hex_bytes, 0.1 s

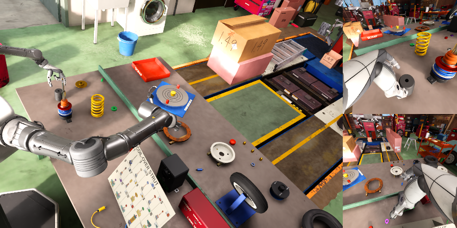R 163 933 915, -7 87 49, 100 4 6, 104, tips 9 -10 133, 25 112 135, 7 113 135, -11 113 131. L -524 1258 1450, 22 86 -45, -90 0 -43, 46, tips 12 -8 134, 16 -93 135, 6 -47 80, -11 -43 71. Base. Camera 2171, 15 68 72, 98 -21 0

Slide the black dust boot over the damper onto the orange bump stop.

8008008008008008000008008008008008008008008008008008008007F77FC8828008008008EE800800800800800800800800800800800800800800800
